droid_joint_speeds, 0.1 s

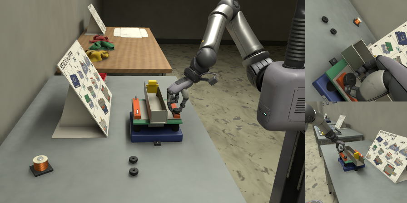R joints 156 30 41 132 -91 -46 86, 419 -42 109, -2 0 -100, 99 10 -1, 8, tips 12 26 103, 13 55 104, 6 37 58, -8 34 52. Torso joints 634. Base. Camera 612 885 522, -11 -92 -38, -99 10 4

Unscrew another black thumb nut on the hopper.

[-0.61, 0.75, 0.40, -0.33, 1.01, 0.12, -2.90, 1.00, -0.010, -0.029, 0.037, -0.013, 0.022, 0.030, 0.000, 0.000, -0.016, 0.000, 0.000, 0.000, -0.002, 0.000, 0.000, 0.00]
